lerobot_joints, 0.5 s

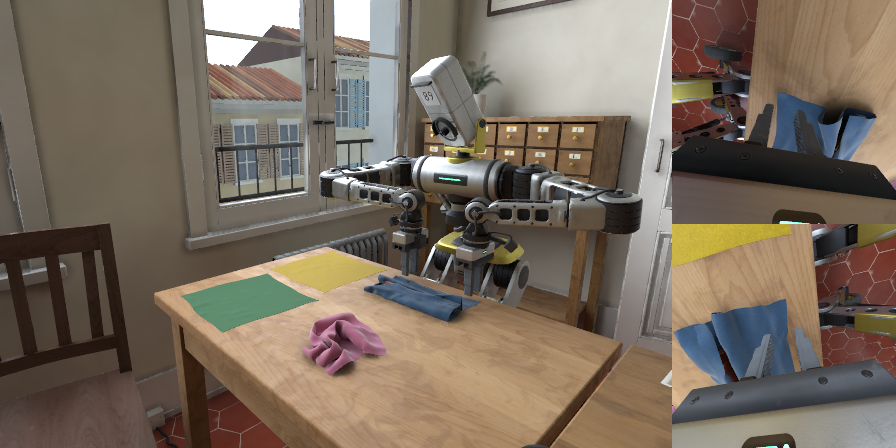R joints 86 17 -96 119 84 -86 14, 300 -6 776, 0 0 -100, -100 3 0, 30. L joints 83 61 -92 135 82 -86 -17, 308 202 779, 0 0 -100, 100 -2 0, 30. Torso joints 275. Base. Camera 1269 690 1210, -67 -70 -24, -72 69 -1
{"right_j1.pos": 86.3, "right_j2.pos": 17.1, "right_j3.pos": -95.6, "right_j4.pos": 118.7, "right_j5.pos": 83.6, "right_j6.pos": -85.9, "right_j7.pos": 13.6, "right_grip.pos": 27, "left_j1.pos": 83.1, "left_j2.pos": 61.1, "left_j3.pos": -92.3, "left_j4.pos": 134.8, "left_j5.pos": 81.9, "left_j6.pos": -86.3, "left_j7.pos": -17.1, "left_grip.pos": 27, "t1.pos": 275.0, "forward.pos": 0.0, "left.pos": 0.0, "turn_left.pos": 0.0}

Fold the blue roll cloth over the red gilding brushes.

{"right_j1.pos": 91.1, "right_j2.pos": 18.0, "right_j3.pos": -89.5, "right_j4.pos": 109.1, "right_j5.pos": 91.3, "right_j6.pos": -90.5, "right_j7.pos": 2.8, "right_grip.pos": 27, "left_j1.pos": 89.6, "left_j2.pos": 52.5, "left_j3.pos": -87.6, "left_j4.pos": 123.5, "left_j5.pos": 91.0, "left_j6.pos": -91.7, "left_j7.pos": -20.7, "left_grip.pos": 27, "t1.pos": 278.8, "forward.pos": 0.2, "left.pos": 0.0, "turn_left.pos": 0.0}
